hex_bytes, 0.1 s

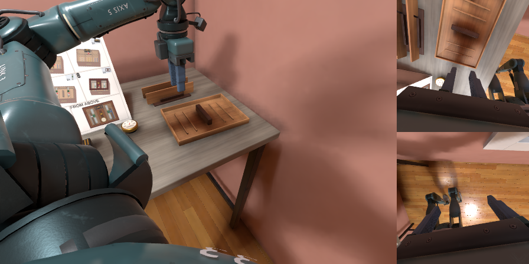R 389 168 -91, 1 100 1, 71 0 -71, 110. L -56 239 464, 0 100 0, 50 0 -87, 30. Base. Head 45 42. Camera 401, 0 67 74, 100 0 0

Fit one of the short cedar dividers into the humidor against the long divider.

80080080080080080000082976182A800800800B90800800800800800
